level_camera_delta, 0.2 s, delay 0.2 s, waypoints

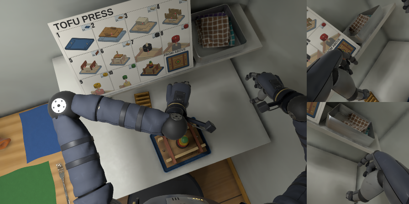R 363 808 301, -16 98 11, -13 -14 98, 47, tips 15 4 124, 16 89 125, 6 44 74, -10 40 66, -22 39 59. L 107 795 266, 5 97 23, -21 23 -95, 47, tips 15 -4 124, 15 -89 126, 6 -44 74, -10 -40 66, -21 -39 59. Base. Camera 1180, 1 96 30, 100 -1 0

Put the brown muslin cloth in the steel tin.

R498539496500499500499t500500500i500500500m500500499r500500500l500500500 L462534478489503502499t500500500i499500500m500501499r500499499l499500500 B500500500
